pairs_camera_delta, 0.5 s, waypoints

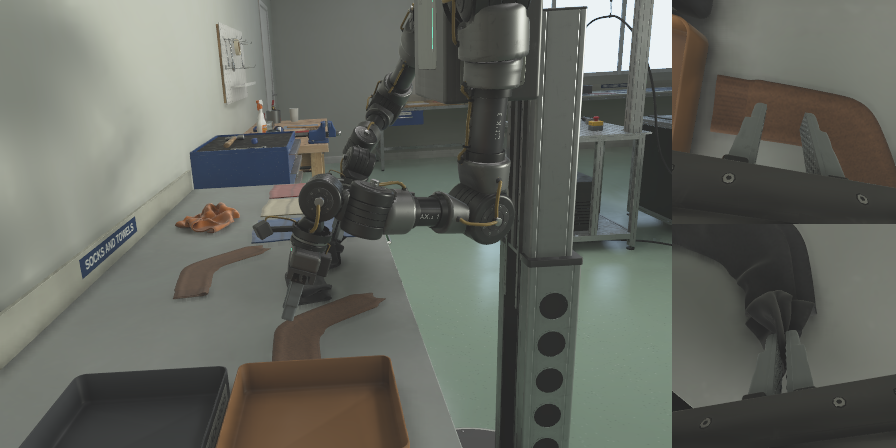R 2 30 1494, -29 95 -12, -73 -14 67, 6. L -82 148 986, -28 93 24, -4 -27 96, 35. Base. Camera 1321, -5 -96 -27

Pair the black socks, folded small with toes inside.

R: position x=-42 y=-21 z=-52 rotation rx=+14.5 ry=-8.1 rz=-14.6 grip=-1 | L: position x=+0 y=+0 z=+0 | base forward=+0 left=+0 turn_left=+0.0
